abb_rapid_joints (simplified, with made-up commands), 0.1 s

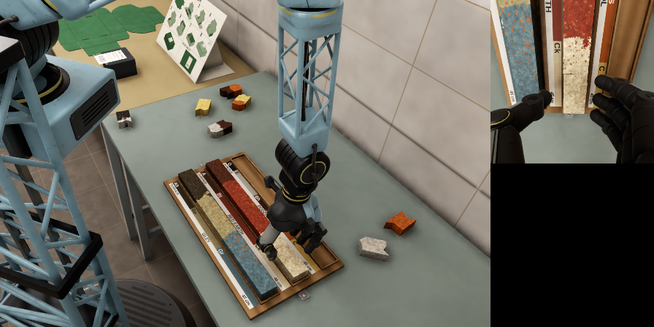R joints 81 55 3 119 -33 6 -6, 165 -514 87, 0 -1 -100, 76 -65 0, 62, tips 0 -43 176, 30 41 178, 0 42 178, -30 42 178. Torso joints 780. Base. Camera -418 -575 889, 70 21 -69, 33 -94 4
MoveAbsJ [81.2,55.4,3.4,119.1,-32.5,5.9,-6.5], v10, fine, tool0;
g_MoveTo 61.8;
Set_thumb [0.0,-43.4,175.5];
Set_index [30.3,41.5,178.1];
Set_middle [0.0,41.7,178.0];
Set_ring [-30.3,41.5,177.8];
Set_torso [780.0];
Set_base [0.0,0.0,0.0];

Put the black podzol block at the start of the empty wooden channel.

MoveAbsJ [75.2,54.5,0.8,123.9,-30.1,1.6,-3.4], v300, fine, tool0;
g_MoveTo 62.7;
Set_thumb [0.0,-44.0,175.6];
Set_index [30.3,41.2,178.1];
Set_middle [0.0,41.4,178.0];
Set_ring [-30.3,41.6,177.8];
Set_base [-0.1,0.0,0.0];
